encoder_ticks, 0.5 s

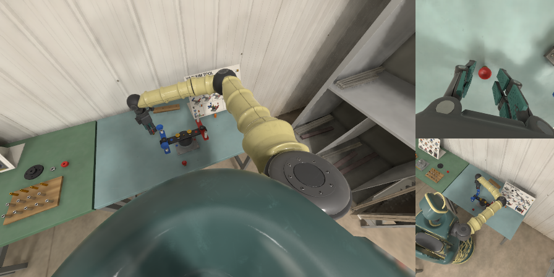R joints 78 26 82 85 80 76 -39, 797 -24 60, 0 0 -100, -98 -18 0, 47. Torso joints 830. Base. Head -33 57. Camera 110 -39 805, 46 -30 -84, -54 -84 0
2937,2340,2980,3016,2961,2915,1604,47,830,0,0,2048,1674,2692

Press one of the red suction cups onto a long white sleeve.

2933,2338,2977,3012,2957,2907,1604,47,830,0,0,2048,1675,2692
